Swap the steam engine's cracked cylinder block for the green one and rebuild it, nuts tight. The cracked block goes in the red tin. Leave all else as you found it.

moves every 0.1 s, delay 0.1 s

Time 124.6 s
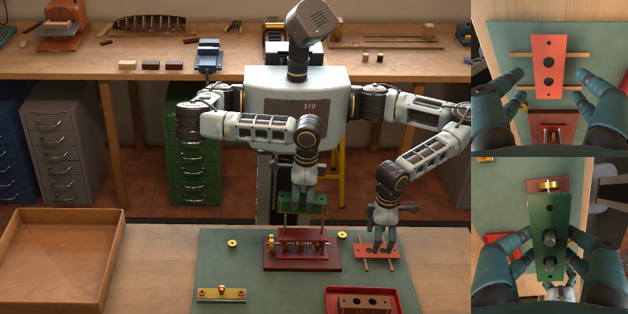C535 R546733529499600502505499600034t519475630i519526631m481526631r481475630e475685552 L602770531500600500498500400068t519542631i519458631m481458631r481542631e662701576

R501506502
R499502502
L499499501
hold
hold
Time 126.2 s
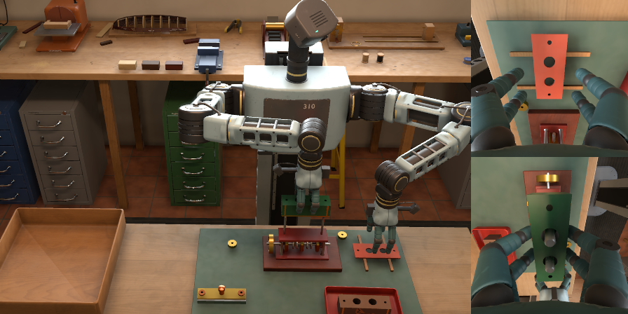C535 R547735529500600501502499600034t519475630i519526631m481526631r481475630e475686552 L602770531500600500498500400068t519542631i519458631m481458631r481542631e662701576

R500502502497500503500
R500502502498500502500
R499502502
R499502502499500501500
R499503502499500501500
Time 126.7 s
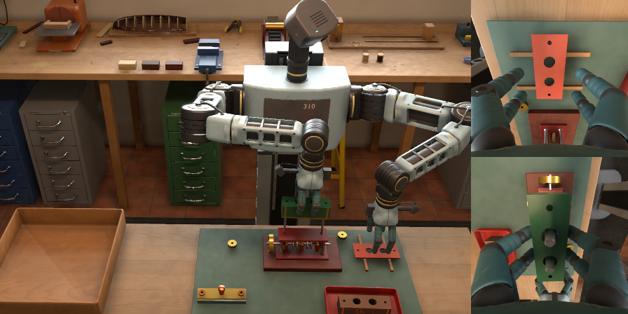C535 R547738529496600498502502600034t519475630i519526631m481526631r481475630e476685552 L602770531500600500498500400068t519542631i519458631m481458631r481542631e662701576

R500503502
R500504502
R500503502
R499503502
R499503502t500539477i500445452m500445453r500554454
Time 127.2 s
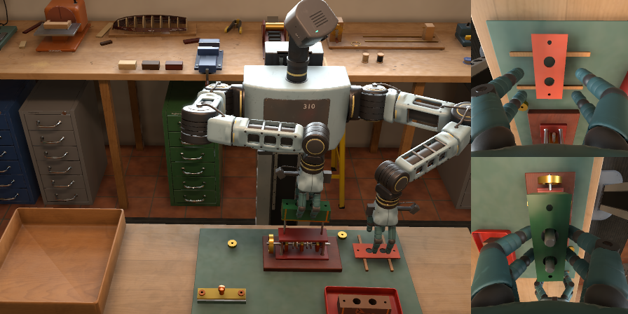C535 R548740529496600498502502600034t519475630i519526631m481526631r481475630e476686551 L602770531500600500498500400068t519542631i519458631m481458631r481542631e662701576

R499503501501500499500
R498503501502500498500
R498503500502500497500
R497503500502500497500
hold
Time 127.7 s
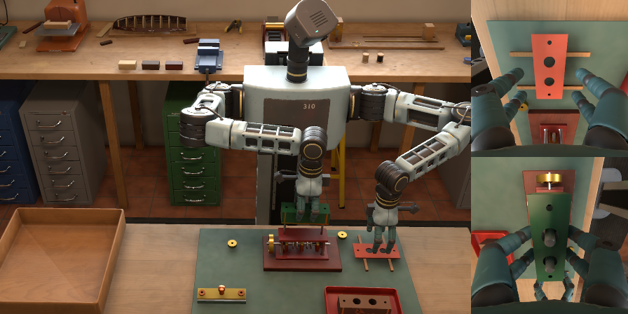C535 R547743529498600500502500600034t519475630i519526630m481526631r481475630e475688551 L602770531500600500498500400068t519542631i519458631m481458631r481542631e662701576

R498499501501500499500
hold
hold
R499501501 L499505502
R499506501 L499511502
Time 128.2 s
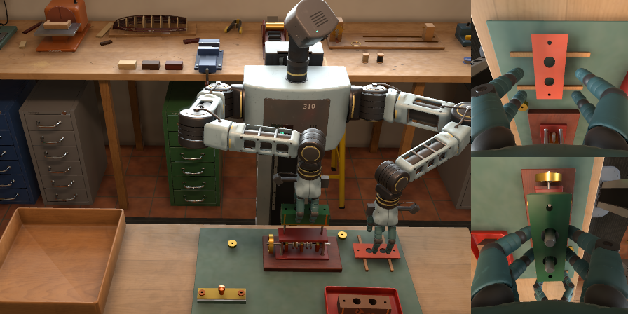C535 R547743529499600501502499600034t519475630i519526630m481526631r481475630e474689551 L602770531500600500498500400068t519542631i519458631m481458631r481542631e662701576

R499513501 L499519501e498502496
R499518501 L500523501499499499500
R499521501 L499522501
R498521501 L499518501
R498516501 L499512501
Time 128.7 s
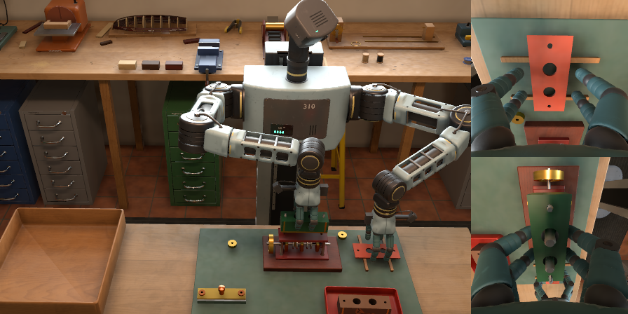C535 R547752529499600501502499600034t519475630i519526630m481526631r481475630e474693550 L602779531501600500499500400068t519542631i519458631m481458631r481542631e661703574

R499512501 L499507501t500494500i500505500m500505500r500495500
R499507501 Lt500490500r500490500
R499506501t500531486i500452469m500452469r500546470 Lt500495500i500505500m500505500r500496500
Rt500511497i500481494m500481494r500519494 Lt500495500i500505500m500505500r500495500
R499501501t500499500i500501500m500501500r500499500 Li500505500m500505500r500497500
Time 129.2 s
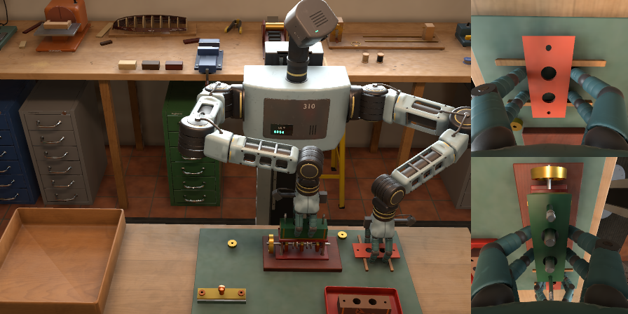C535 R547756529499600501502499600035t519475630i519526631m481526631r481475630e474695549 L602781531500600499499499400055t519535631i519463631m481463631r481536631e661703574

Rt500497500i500503500m500503500r500497500 Lt500496500i500506500m500506500r500493499
R499501501500500500500t500496500i500505500m500505500r500495500 Lt500481495i500529493m500528493r500471492
Rt500492500i500507500m500507500r500492500 Lt500468488i500547480m500547480r500453478
Rt500493501i500507500m500507500r500492500 Lt500467487i500549477m500548477r500452476
Ri500504500m500504500r500495500 Lt500474492i500542484m500541484r500461484
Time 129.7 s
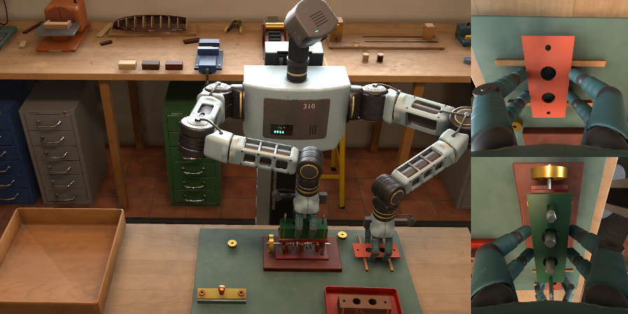C535 R547757529499600501502499600051t519466630i519533631m481534631r481467630e474695549 L602781531500600500499500400049t519531630i519466631m481466631r481531631e661703574

Rr500498501 Lt500481495i500534489m500533489r500469490
Lt500485497i500528493m500527493r500475493
Lt500487497i500524494m500524494r500479494
Lt500488498i500521495m500521495r500481495
Lt500489498i500520496m500519496r500482496
Li500519496
Li500521496m500520496
Lt500488498i500522495m500521495r500480496
hold
R499497501 L499496501
R499491502 L499490501
R499481502 L499481501
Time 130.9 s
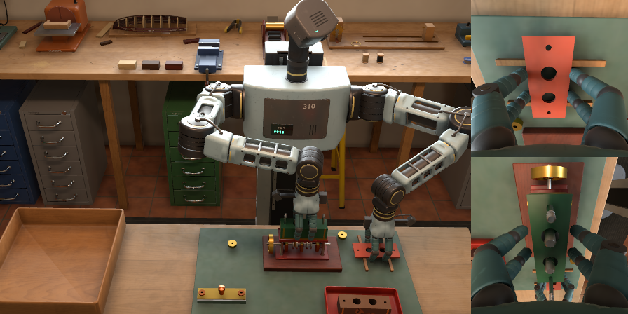C535 R547757529499600501502499600054t519465631i519535631m481535631r481465631e474695549 L602781531500600500499500400050t519532631i519466631m481466631r481533631e661703574

R499469502 L499470501
R499459501 L497458501
R499453501 L495447501
R488459494 L488442501e495479497
R470475482 L478441500
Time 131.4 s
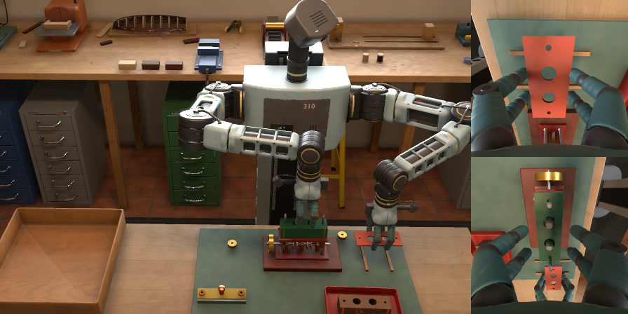C535 R547741529500600501502499600054t519465631i519535631m481535631r481465631e474688551 L601764531500600499499499400050t519532631i519466631m481466631r481533631e662698576

R454491470 L467444500
R445500465 L458448499
R444504464 L451456499
R445506465499500500500 L445466500500500500500
R447511466t500499500i500501500m500501500r500499499 L440478500e454478469
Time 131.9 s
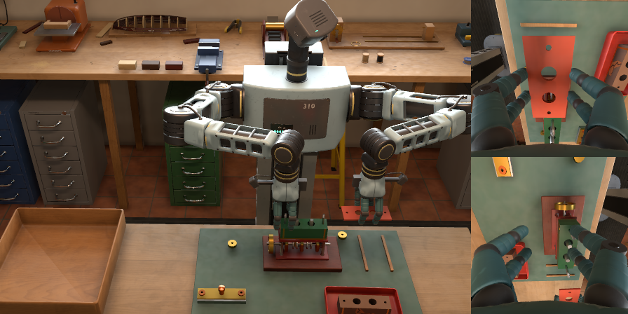C535 R527737515500600502502498600054t519465631i519535631m481535631r481465631e461690555 L585741530501600499499499400050t519532631i519466631m481466631r481533631e650687565

R448517468 L436490500
R450523468r500499500 L436498499
R452528469 L437501499
R454532469499499500500 L445503499
R455535471498499500500 L457505500
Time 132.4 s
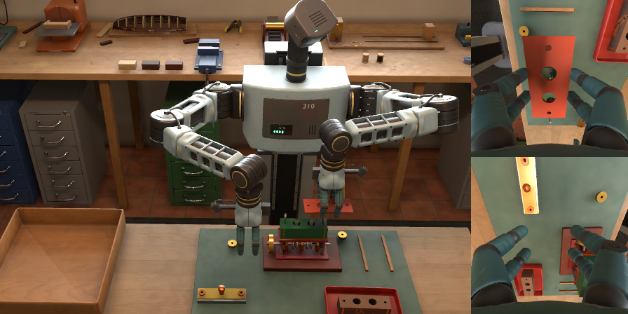C535 R504747500500600502502498600056t519464631i519535631m481536631r481464631e453696557 L557738529502600500499500400050t519532631i519466631m481466631r481533631e627681553

R463538476e496516500 L472508500
R474541484e498515500 L485511500
R486537491 L495510501
R495529496 L500506501
R499517500
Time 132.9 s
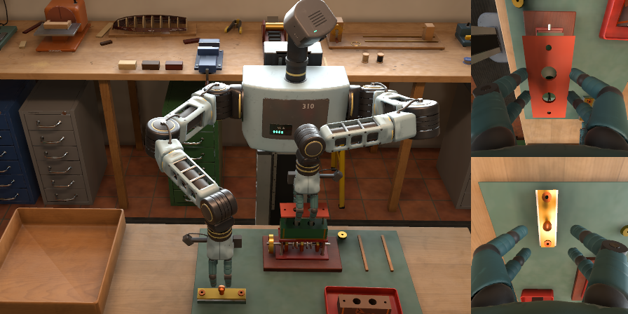C535 R491763491501600501501499600056t519464631i519535631m481536631r481464631e452703557 L547741529501600499499499400050t519532631i519466631m481466631r481533631e620683551

R501508501
hold
hold
hold
hold
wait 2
